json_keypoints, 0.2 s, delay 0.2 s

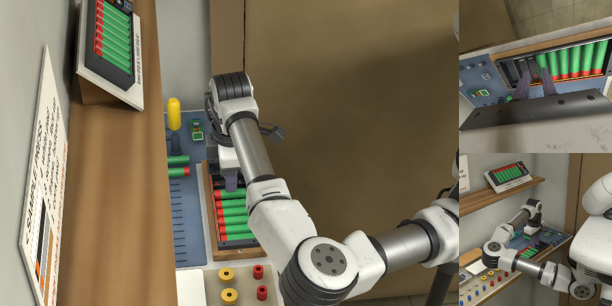R 588 -286 47, -2 -7 -100, 21 98 -7, 24. Camera 899 635 1021, -23 -69 -68, -95 32 0
{"arm": {"points": [590.2, -277.9, 167.1, 583.6, -307.6, 49.0, 592.8, -265.1, 45.9]}}

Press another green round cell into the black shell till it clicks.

{"arm": {"points": [590.1, -277.8, 153.5, 583.6, -307.4, 35.4, 592.7, -264.9, 32.3]}}
